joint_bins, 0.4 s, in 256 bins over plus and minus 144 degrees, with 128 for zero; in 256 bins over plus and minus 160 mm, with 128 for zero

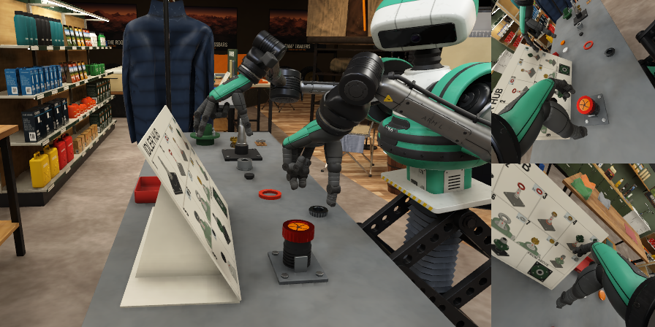R joints 97 20 -69 94 -125 97 -115, 554 7 1059, 0 0 -100, 100 0 0, 96, tips 15 -12 123, 23 106 124, 6 106 125, -10 40 66, -21 39 60. L joints 38 74 -7 108 110 -89 -43, 429 316 1019, 0 0 -100, -33 94 0, 77, tips 15 0 124, 23 -93 125, 6 -93 125, -10 -40 66, -21 -39 60. Torso joints 220. Base. Camera 644 950 1249, -14 -95 -27, -99 14 2

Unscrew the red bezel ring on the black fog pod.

128 128 128 128 128 128 128 255 128 128 128 128 128 128 128 128 128 128 128 128 128 128 128 132 122 122 126 125 126 121 206 128 128 128 128 128 128 128 128 128 128 128 128 128 128 128 128 128 128 128
